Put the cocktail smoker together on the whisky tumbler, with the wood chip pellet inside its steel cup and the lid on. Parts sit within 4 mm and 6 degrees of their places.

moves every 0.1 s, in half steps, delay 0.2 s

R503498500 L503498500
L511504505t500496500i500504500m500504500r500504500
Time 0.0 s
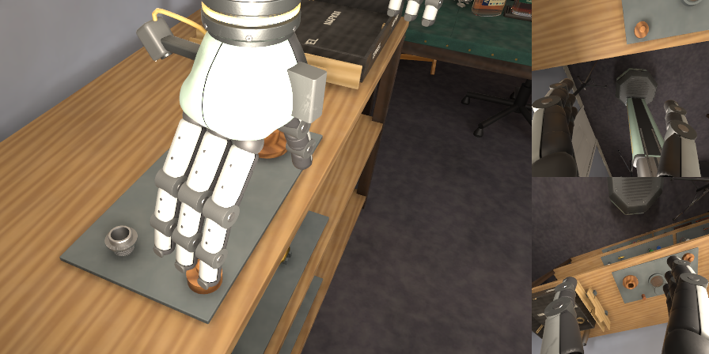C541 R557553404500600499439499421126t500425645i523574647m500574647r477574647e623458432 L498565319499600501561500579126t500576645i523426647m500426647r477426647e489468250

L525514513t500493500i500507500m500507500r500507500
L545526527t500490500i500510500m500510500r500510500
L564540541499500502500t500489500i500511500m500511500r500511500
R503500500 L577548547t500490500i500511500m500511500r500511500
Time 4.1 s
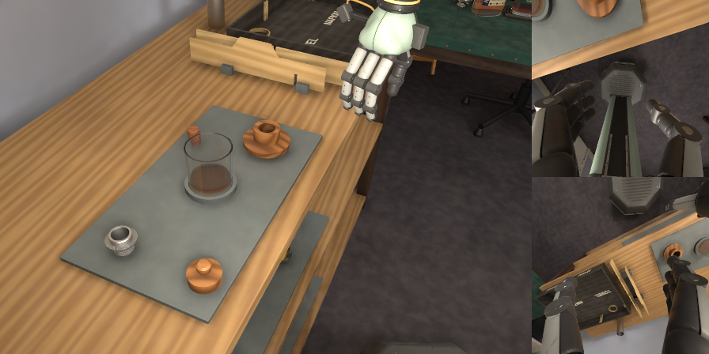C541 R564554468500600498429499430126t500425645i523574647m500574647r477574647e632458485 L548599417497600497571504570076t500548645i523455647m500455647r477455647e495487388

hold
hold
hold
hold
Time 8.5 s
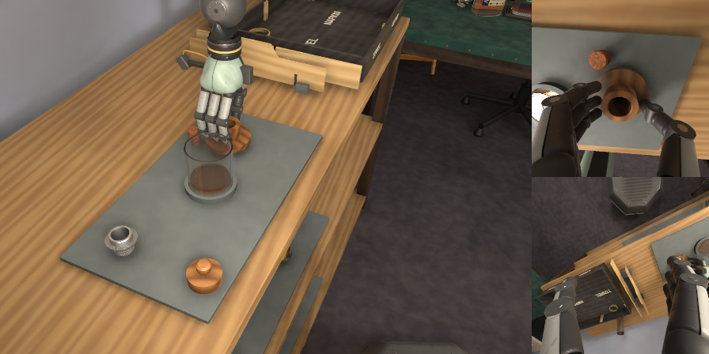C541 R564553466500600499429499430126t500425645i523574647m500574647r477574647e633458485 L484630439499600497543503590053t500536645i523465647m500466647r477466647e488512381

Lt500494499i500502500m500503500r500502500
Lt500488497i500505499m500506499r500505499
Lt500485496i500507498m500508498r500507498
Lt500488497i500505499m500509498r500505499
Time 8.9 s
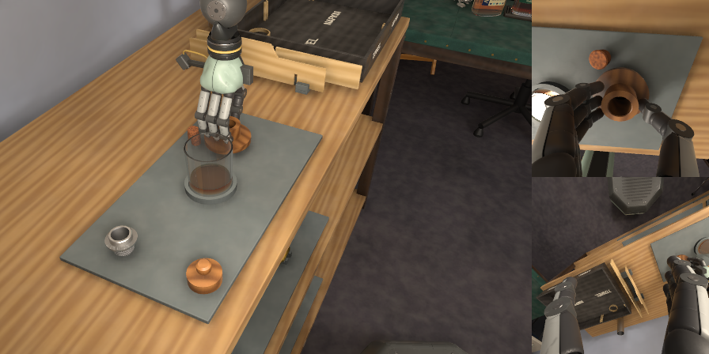C541 R564554466500600499429499430126t500425645i523574647m500574647r477574647e633458485 L484630439499600497543503590049t500533645i523469647m500467647r477469647e488512381

Lt500489498i500505500m500513498r500505500
Lt500492499i500502500m500510499r500503500
Lt500493499i500501500
Lt500495499i500499500m500508499r500501500
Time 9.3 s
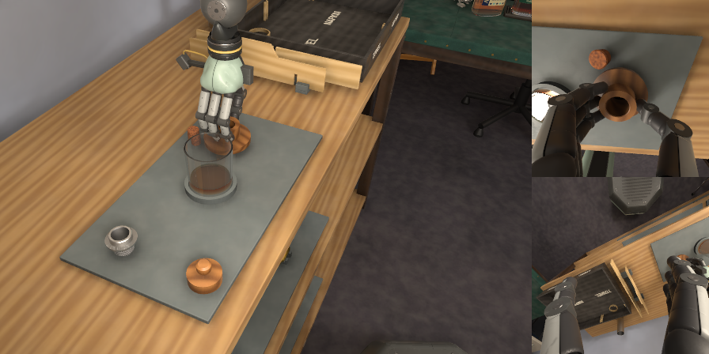C541 R564554466500600499429499430126t500425645i523574647m500574647r477574647e633458485 L484630439499600497543503590047t500530644i523474646m500466647r477473646e488512381

Lt500497499i500498500m500507499r500499500
Lt500498499i500497500m500506499r500498500
Lt500499500r500498500
hold
L501496498t500495500i500501501m500508499r500501500
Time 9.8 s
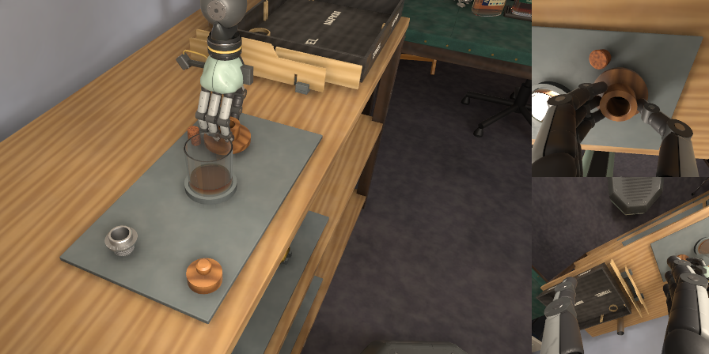C541 R564554466500600499429499430126t500425645i523574647m500574647r477574647e633458485 L484630439499600497543503590048t500531644i523473646m500466647r477472646e488512381

L501480498t500493499i500502500m500509499r500502500
L501460496t500492499
L498434489t500493499m500507499r500502500
L496414478t500495499r500501500
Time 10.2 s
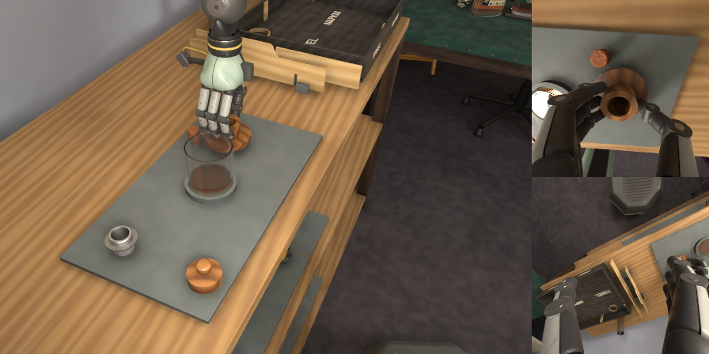C541 R564554467500600499429499430126t500425645i523574647m500574647r477574647e633458485 L484627439499600497543503590047t500531645i523473646m500467647r477472646e488511381

L495410459499500502500t500497499i500499500m500506499r500499500
L491422437
L488438417498500499500t500498499i500498500m500505499
L486458406r500499500
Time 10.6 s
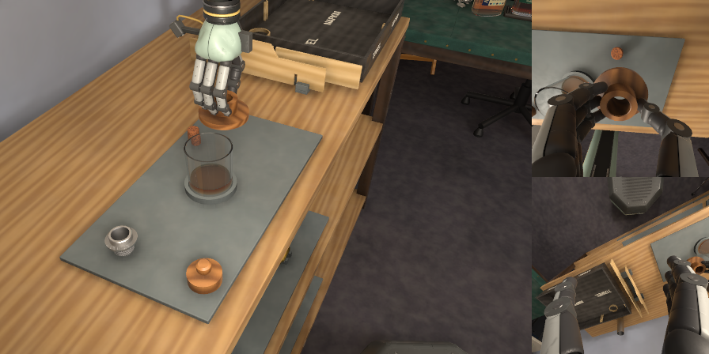C541 R564554467500600499429499430126t500425645i523574647m500574647r477574647e633458485 L483612434498600497543504590047t500531645i523473646m500466647r477473646e482500373

L483476400498500499500m500507499
L485492404t500495499i500501500m500508499r500501500
L490502424497500500500t500493499i500502500r500502500e486492448
L493506451t500492499m500508499
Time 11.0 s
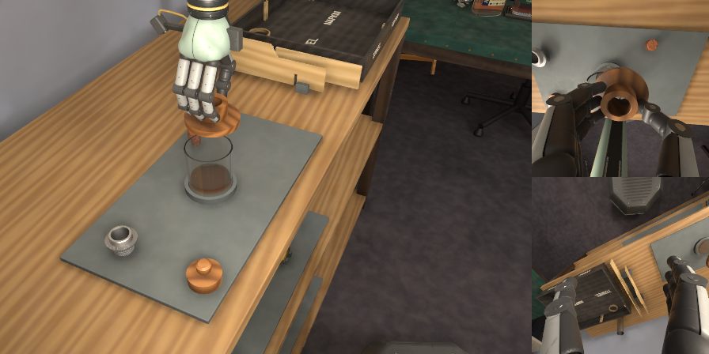C541 R564553466500600499429499430126t500425645i523574647m500574647r477574647e633458485 L479602412498600496543504590048t500532645i523472646m500467647r477472646e473491354

L499502477
L500500493498500499500t500494499m500507499
Lt500496499i500499500m500507499
Lt500497500m500506499r500499500
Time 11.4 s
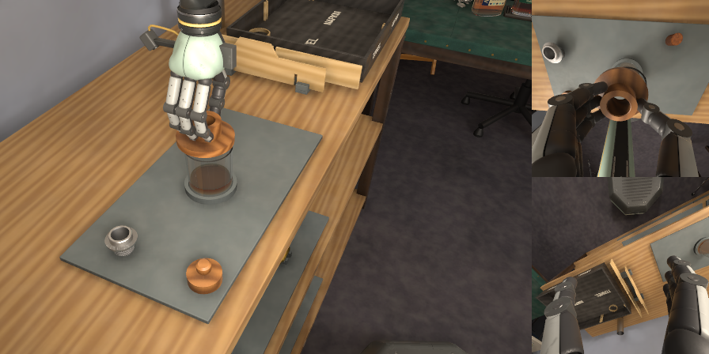C541 R563553466500600499429499430126t500425645i523574647m500574647r477574647e632458485 L478603403498600495543505590047t500531645i523473646m500466647r477473646e471490345

Lt500498500i500498501
Lt500498500m500505499
Lr500499500
L503498500
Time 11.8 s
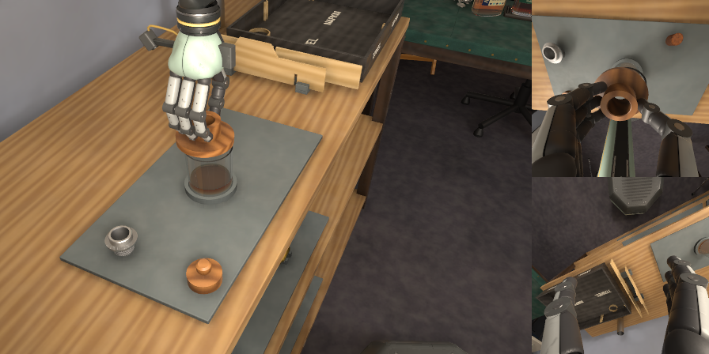C541 R563554466500600499429499430126t500425645i523574647m500574647r477574647e632458485 L478603403498600495543505590048t500532645i523473646m500466647r477472646e471490345

hold
hold
hold
L503498502
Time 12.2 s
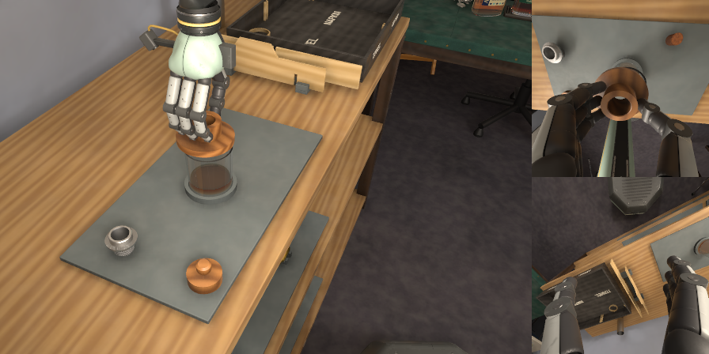C541 R563553466500600499429499430126t500425645i523574647m500574647r477574647e632458485 L478603403498600495543505590048t500532645i523471647m500467647r477472646e471490345

L504500508501500498500
L505502511502500497500
L504504508
L502502504
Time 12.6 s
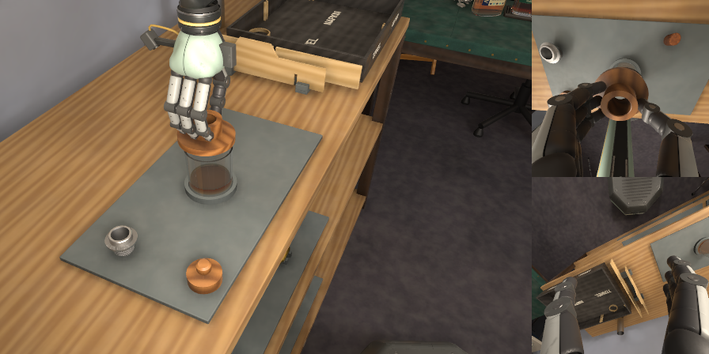C541 R563553466500600499429499430126t500425645i523574647m500574647r477574647e632458485 L478604404499600495543505590048t500532645i523471647m500467647r477472646e471491346

L502498501
hold
hold
L501504498501500498500
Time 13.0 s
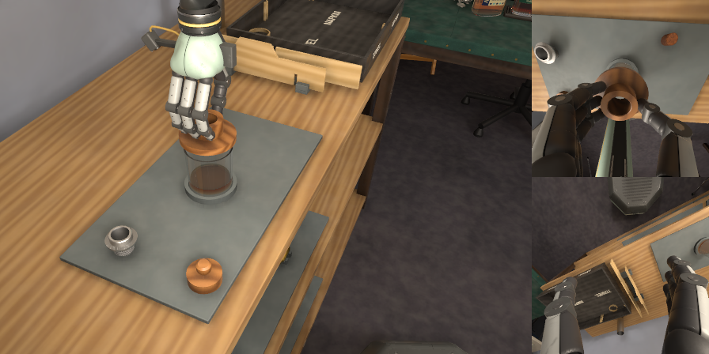C541 R563554466500600499429499430126t500425645i523574647m500574647r477574647e632458485 L478604406500600496543504590048t500532645i523471647m500467647r477472646e471491347

L501512498
L501514498
L501512498
L502510497
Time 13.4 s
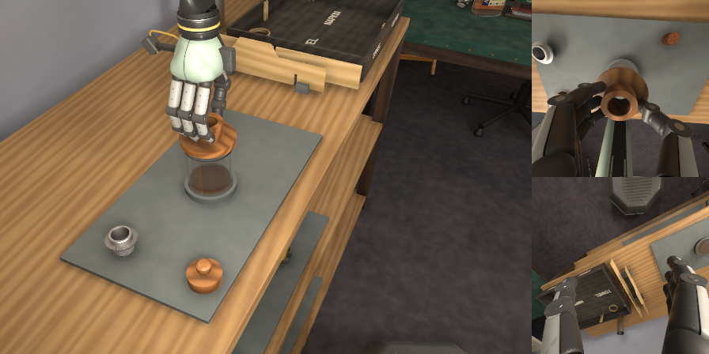C541 R564553466500600499429499430126t500425645i523574647m500574647r477574647e632458485 L478606406501600496543503590048t500532645i523471647m500467647r477472646e471492347

hold
L503500500
hold
hold
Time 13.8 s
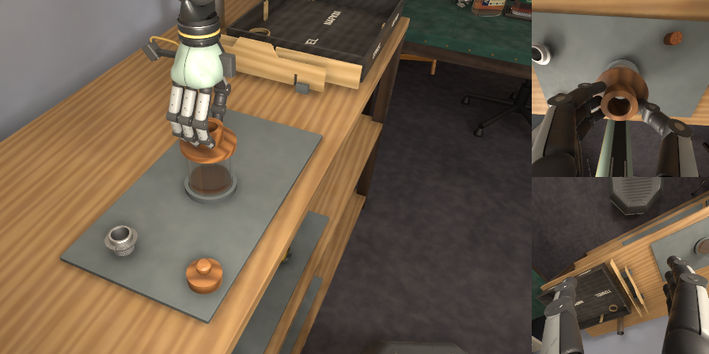C541 R563554466500600499429499430126t500425645i523574647m500574647r477574647e632458485 L478608406501600496543503590048t500532645i523471647m500467647r477472646e471494347

L501498498
hold
L501502498
L501504498
hold
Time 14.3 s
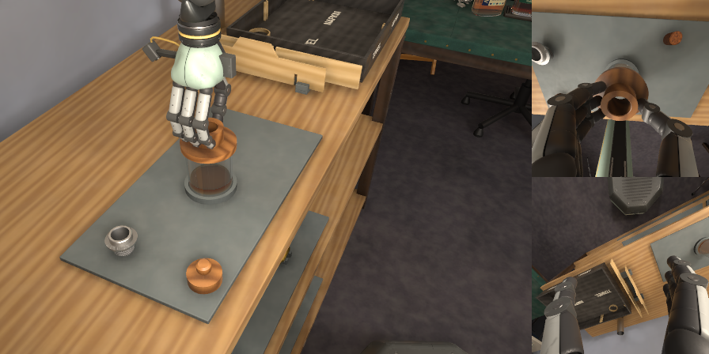C541 R563553466500600499429499430126t500425645i523574647m500574647r477574647e632458485 L478609406501600496543503590048t500532645i523471647m500467647r477472646e471494347

hold
L501500498t500498500m500504500
Lt500499500m500501500
Lt500501500m500499500
Li500499500r500499500
Lt500501500i500498500m500499500r500498500
Lt500502500m500499500
Lt500504500i500496500m500497500r500496500
Lt500507500i500492500m500494500r500492500
Lt500508500i500491500m500493500r500491500
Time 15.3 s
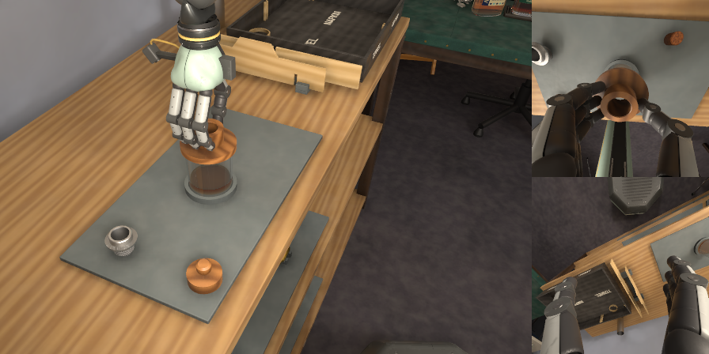C541 R563554466500600499429499430126t500425645i523574647m500574647r477574647e632458485 L478609406501600496543503590051t500534645i523470647m500465647r477470646e471494348

Lt500506500m500495500
Lm500499500
hold
Li500499500
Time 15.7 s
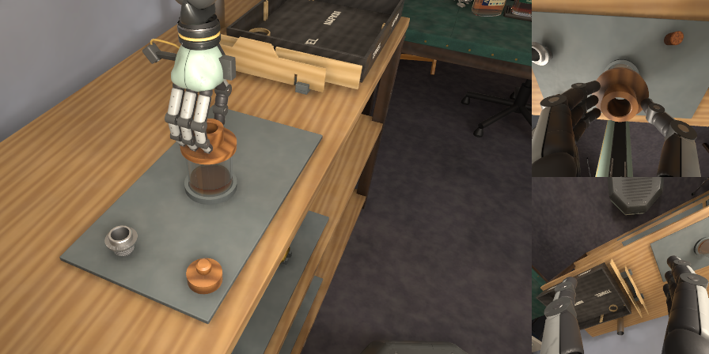C541 R564553466500600499429499430126t500425645i523574647m500574647r477574647e632458485 L478609406501600496543503590064t500541645i523462647m500459647r477462646e471494348

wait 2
L501480498t500497500i500504500m500503500r500503501
L501462496t500495500i500505500m500505500r500505501
L492458484r500505500
L477464467t500498500i500501500m500501500r500501500
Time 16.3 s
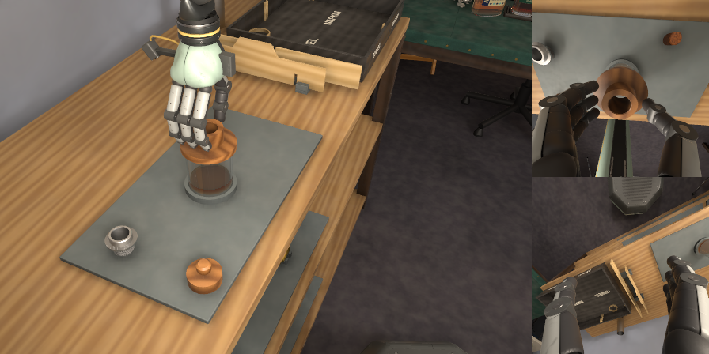C541 R563554466500600499429499430126t500425645i523574647m500574647r477574647e632458485 L478608406501600496543503590064t500542645i523461647m500460647r477461646e471494347

L459482444t500493498i500504499m500504499r500503499
L443500425502500501500t500499500i500501500m500501500r500501500e488512423
L436518418t500495499i500503499m500503499r500503499e491528420
L436530418t500501500i500499500m500501500r500499500e495536428
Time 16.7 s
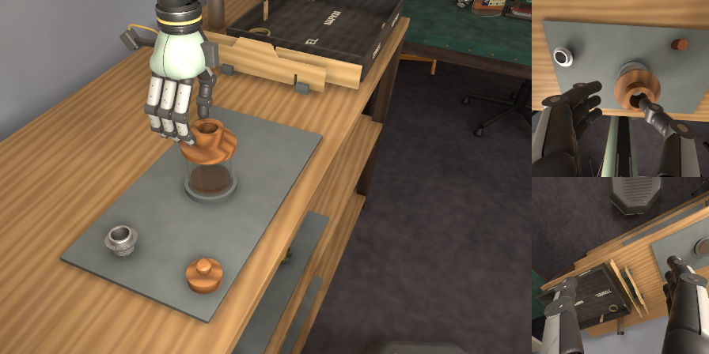C541 R564553466500600499429499430126t500425645i523574647m500574647r477574647e633458485 L471601397501600497543503590054t500536645i523466646m500464647r477466647e470490338

L441542421499500502500r500499500e499538440
L446552427e501538454
L452564434500500503500e502546462
L457568443
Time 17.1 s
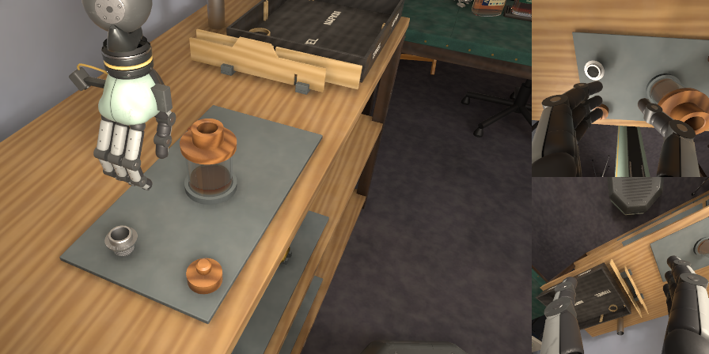C541 R563553466500600499429499430126t500425645i523574647m500574647r477574647e632458485 L457609379500600497543503590052t500535645i523466646m500466646r477466646e469496321

L471556457
L483538476
L493518490
L501504498
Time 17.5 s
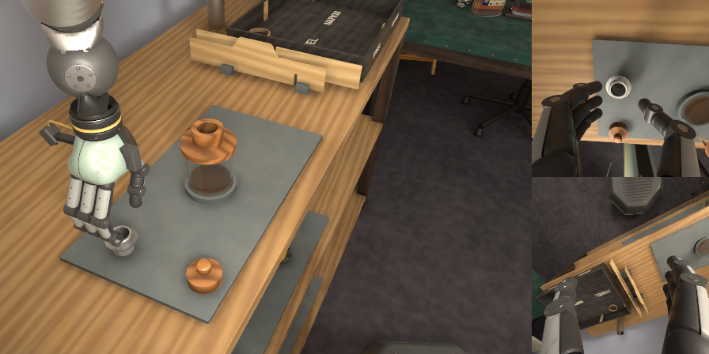C541 R563553466500600499429499430126t500425645i523574647m500574647r477574647e632458485 L449622368499600497543503590052t500536645i523466646m500466647r477466646e469505315

hold
hold
hold
hold
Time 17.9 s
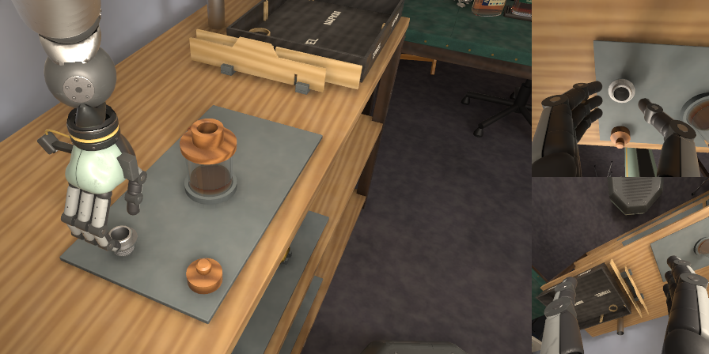C541 R563553466500600499429499430126t500425645i523574647m500574647r477574647e632458485 L448624368499600497543503590052t500536645i523466646m500466647r477466646e470506315

L502510501t500497500i500503500m500503500r500503500
L500522503t500495500i500505500m500505500r500505500
L500526503m500505500e501524513
L500524503t500499500i500500501m500501500r500501500e503526507
L503514500t500496500i500502500m500502500r500502500e502516504
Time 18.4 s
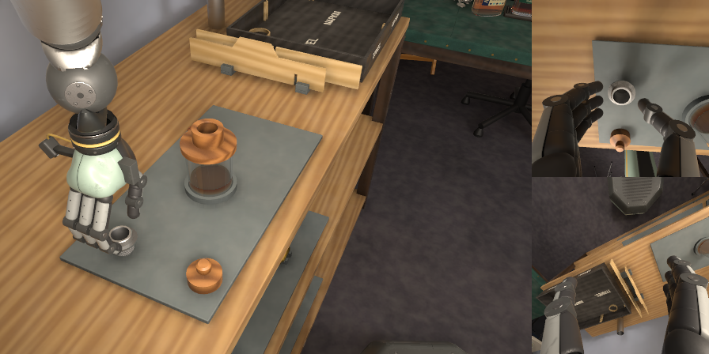C541 R563553466500600499429499430126t500425645i523574647m500574647r477574647e632458485 L448627368499600497543503590049t500534645i523468646m500468647r477468646e469507316

Lt500499500i500501500e500508503
Lt500497500
L503498500t500493498i500504499m500505499r500504499
Lt500498500i500503500m500502500r500502500
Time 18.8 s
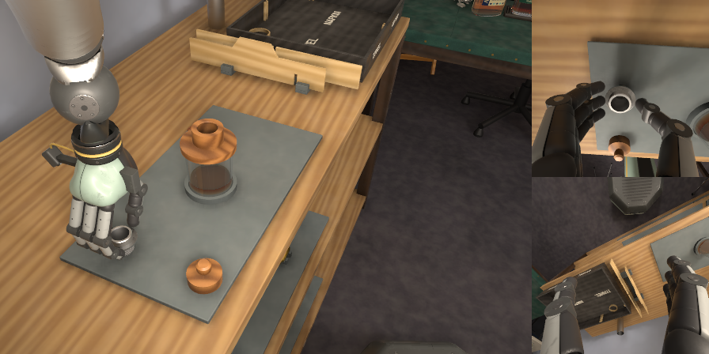C541 R563553466500600499429499430126t500425645i523574647m500574647r477574647e632458485 L448630368499600497543503590044t500532645i523469647m500470647r477470646e470511316

Lt500496500i500505500m500505500r500505500
Lt500497501m500504501
Li500504500m500505500r500504500
Lt500496500i500504500m500505500r500504500
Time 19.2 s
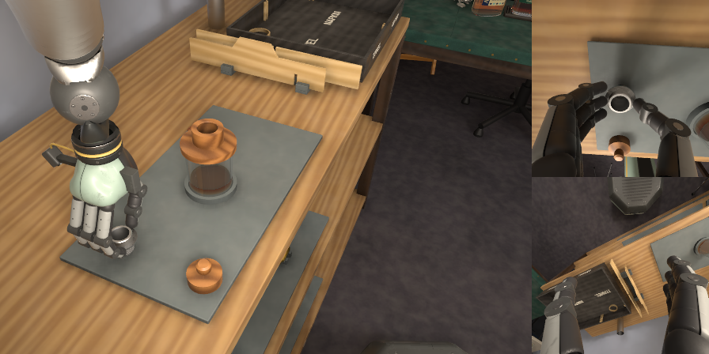C541 R563553466500600499429499430126t500425645i523574647m500574647r477574647e633458485 L448630368499600497543503590037t500528644i523473646m500473646r477473646e470511316

Lt500498499i500501500m500502499r500501500
Lt500492497i500503499m500505498r500503499
Lt500486495i500505498m500509497r500506498
Lt500484495i500507498m500510497r500507498
Lm500512497
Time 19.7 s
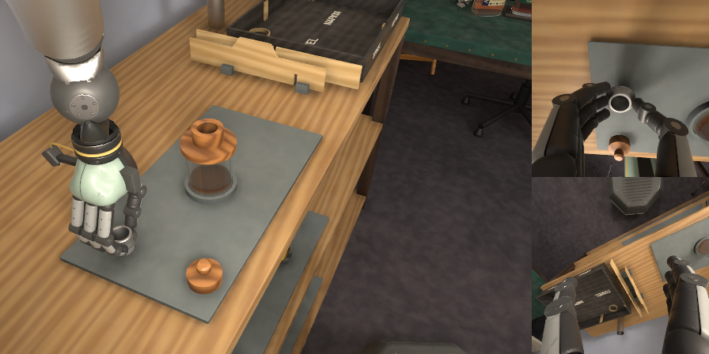C541 R563553466500600499429499430126t500425645i523574647m500574647r477574647e632458485 L448630368499600497543503590033t500526645i523477646m500475647r477478646e470511316

Li500504499m500515496r500504499
Lt500489497i500503500m500517496
Lt500490497r500502500
L501496498t500492498i500500501m500516496
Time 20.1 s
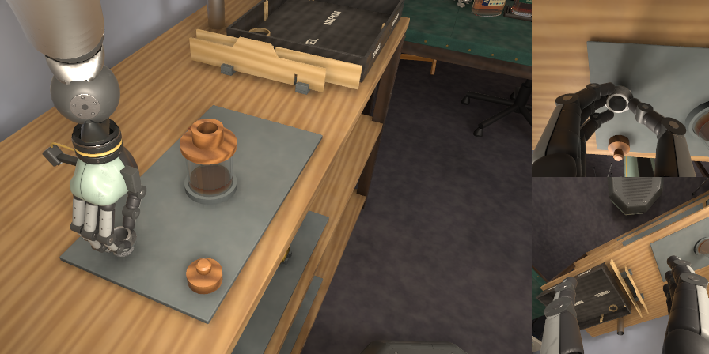C541 R563553466500600499429499430126t500425645i523574647m500574647r477574647e632458485 L448630368499600497543503590030t500520643i523485644m500473647r477485644e470511316

L504484501t500493498m500513497r500500501
L510466507t500494499i500498501
L521442525t500495499m500512497r500498500
L534424542499500502500t500496499i500498500m500511497r500498500
L544418551t500497500i500498501m500510498r500497501
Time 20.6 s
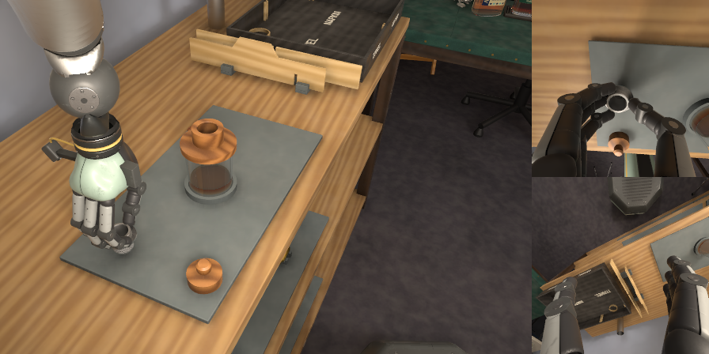C541 R563553466500600499429499430126t500425645i523574647m500574647r477574647e632458485 L448627369499600497543503590030t500521644i523485645m500473648r477485645e470509315

L548422554t500498500i500497501
L548426556m500511498r500498501
L550430558m500509498e496466544
L554434563t500498499m500508498r500498500e498466555
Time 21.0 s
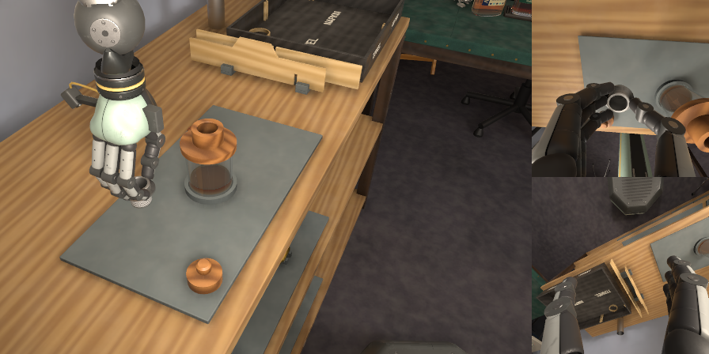C541 R563553466500600499429499430126t500425645i523574647m500574647r477574647e632458485 L457610379498600497543503590031t500522645i523482646m500474648r477483646e469503317

L558440566i500499500m500507498e501458567
L562458568498500499500t500498499e504466577
L559472569t500497499m500508498e508474579
L546494552t500495499m500509498r500501500e510478569
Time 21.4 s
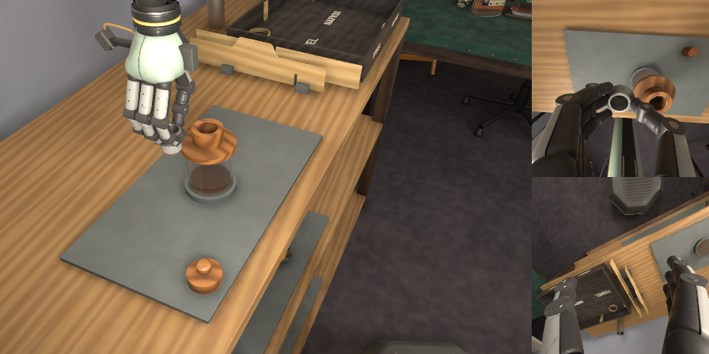C541 R563554466500600499429499430126t500425645i523574647m500574647r477574647e632458485 L468596393498600497543504590031t500524645i523481646m500475648r477481646e469495328

L530508531t500493498i500501499m500509497r500502500
L516506516t500492498
Li500502499m500510497
Lt500493498i500501500
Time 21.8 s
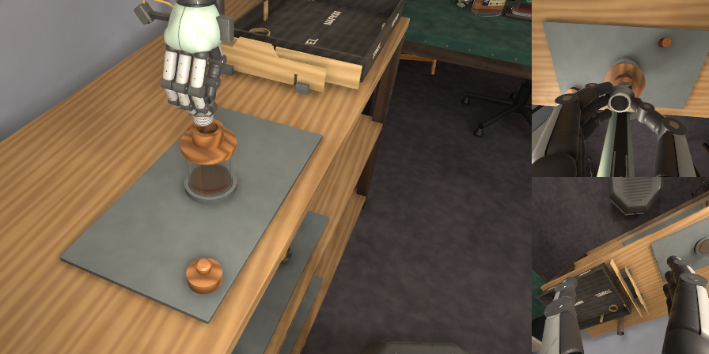C541 R564554467500600499429499430126t500425645i523574647m500574647r477574647e632458485 L478594405498600496543504590031t500524645i523481646m500475647r477481646e470491341

hold
L503500500t500495499m500509498
L503506500502500501500
L504514501503500502500i500499500
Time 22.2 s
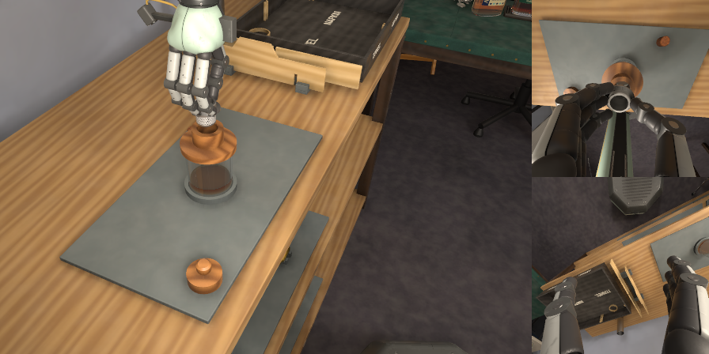C541 R563553466500600499429499430126t500425645i523574647m500574647r477574647e632458485 L478594405499600496543504590031t500523645i523482645m500475647r477482646e470491342

L503518500t500496499
L501516498r500499500
L501516498t500497499m500508498
L501518498
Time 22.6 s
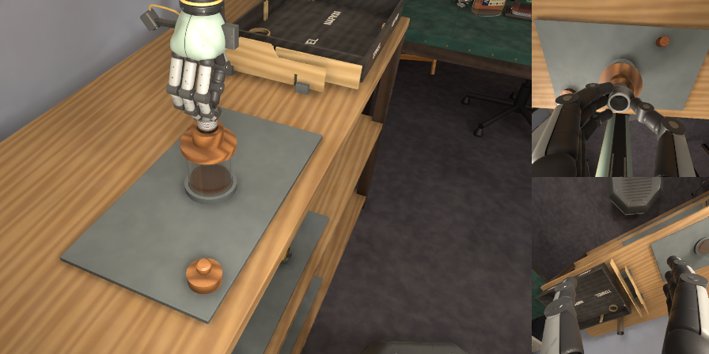C541 R564554466500600499429499430126t500425645i523574647m500574647r477574647e632458485 L479597406498600498543503590031t500523645i523482646m500474648r477482646e470493342

L501518498m500510497
L501516498
L501514498t500495499
L504508498t500494498i500501500r500501500
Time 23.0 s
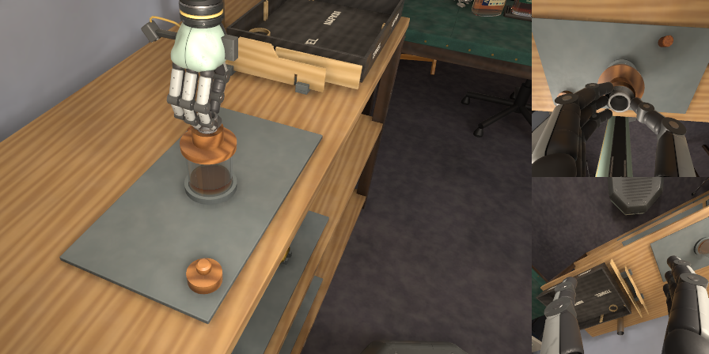C541 R563553466500600499429499430126t500425645i523574647m500574647r477574647e632458485 L478602406498600498543503590031t500524645i523481646m500475647r477482646e470495343

L504502498t500493498
Lm500510497
L501500498
hold
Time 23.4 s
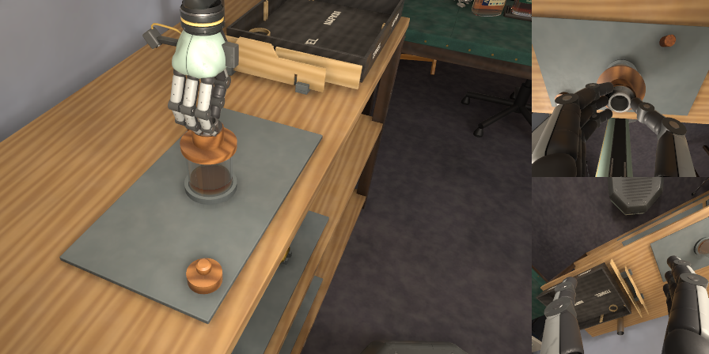C541 R563553466500600499429499430126t500425645i523574647m500574647r477574647e632458485 L479604406498600498543503590031t500524645i523481646m500475647r477482646e470496343

Lt500495499m500508498
Lt500498500m500503500
Lt500501500m500499500r500499500
Li500499500
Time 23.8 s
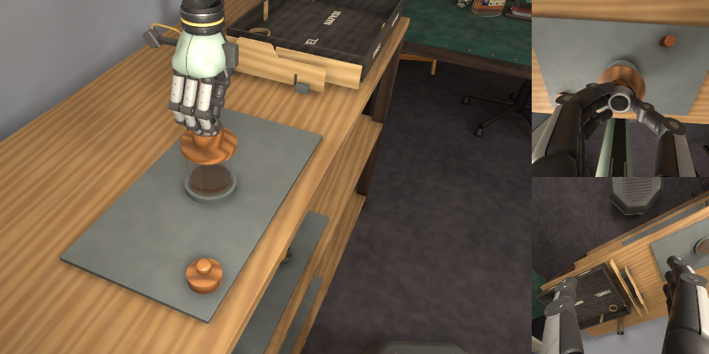C541 R564553466500600499429499430126t500425645i523574647m500574647r477574647e632458485 L479604406498600498543503590032t500524645i523482646m500474647r477482646e470496343

Lt500501500i500498500m500499500r500498500
L501500498499500502500t500502500m500498500
Lt500504500i500496500m500496500r500496500
Lt500508500i500491501m500492500r500491501
Lt500509500i500491501m500495500
Lt500508500m500499500r500493501
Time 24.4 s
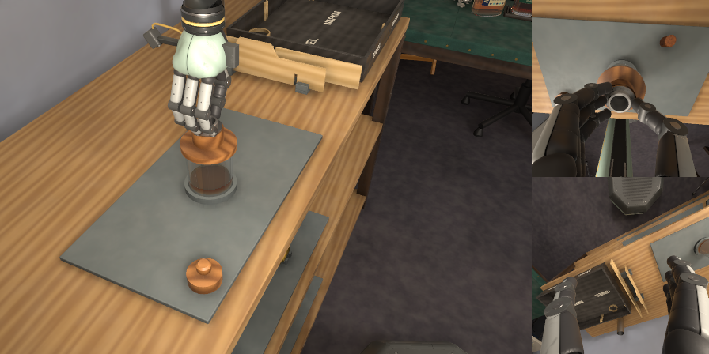C541 R564554466500600499429499430126t500425645i523574647m500574647r477574647e632458485 L478604406497600497543504590037t500526645i523479646m500472647r477479646e470496344

Lt500502500i500496500m500502499r500496500
Lt500499500i500498500
hold
hold
L501484498
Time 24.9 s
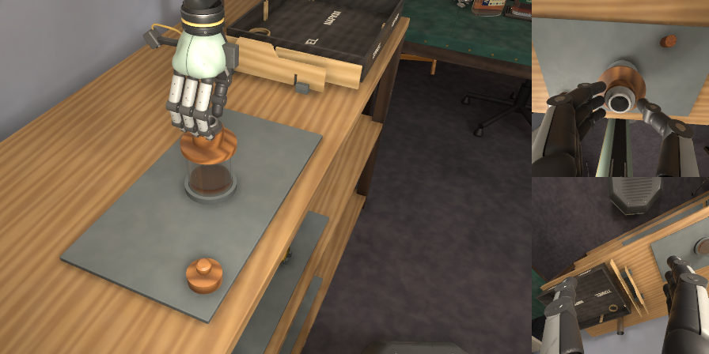C541 R563553466500600499429499430126t500425645i523574647m500574647r477574647e632458485 L478604406497600497543504590045t500533645i523471646m500470647r477471647e470496344

L502470501t500496500i500502500m500502500r500502500
L496464517t500499500i500501500m500501500r500501500
L489464539t500497500r500502500
L480476562t500500499r500501500
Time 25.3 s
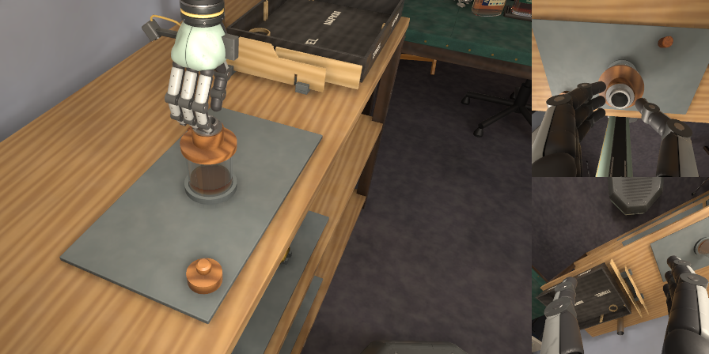C541 R563553466500600499429499430126t500425645i523574647m500574647r477574647e632458485 L478601406497600497543504590043t500531645i523471646m500470646r477471647e470495343

L473496579t500500499r500500499
L476524579501500498500t500501500r500499500
L478546573501500498500r500499500
L481566558
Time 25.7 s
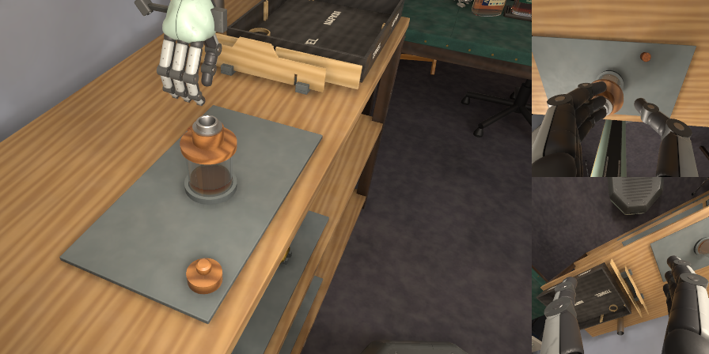C541 R564553466500600499429499430126t500425645i523574647m500574647r477574647e632458485 L474596418497600497543504590041t500530644i523472646m500471646r477472647e473493354

R502498497 L484576547
L489582536
L492580529
L496560517
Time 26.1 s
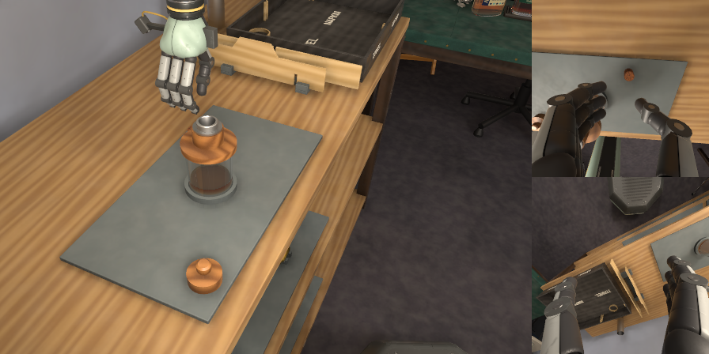C541 R564554466500600499429499430126t500425645i523574647m500574647r477574647e633458485 L469612434499600497543503590042t500531645i523472646m500471646r477471646e480503369

L497538508
L497518500500500500500
L501504498
hold
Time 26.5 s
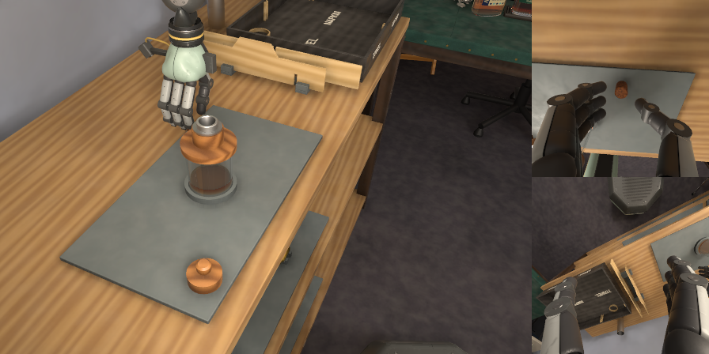C541 R564554467500600499429499430126t500425645i523574647m500574647r477574647e633458485 L467624437499600497543504590042t500531645i523472646m500471646r477471646e486513377

L502498497
L502500497t500498500i500501500m500501500r500501500
L500512497t500495500i500504500m500504500r500504500
L498522499t500496499i500502500m500502500r500502500
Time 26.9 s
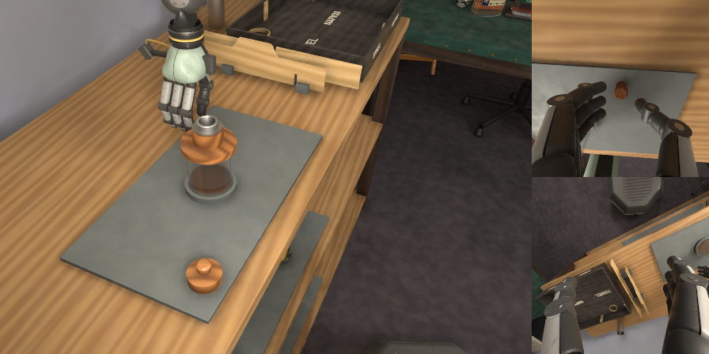C541 R564554466500600499429499430126t500425645i523574647m500574647r477574647e633458485 L468624437499600497543504590042t500531645i523472646m500471646r477471646e486514378

L501528498t500499500
L501526498t500499500
L500516497t500494499i500503500m500503500r500503500
Lt500499500i500501500m500501500r500501500
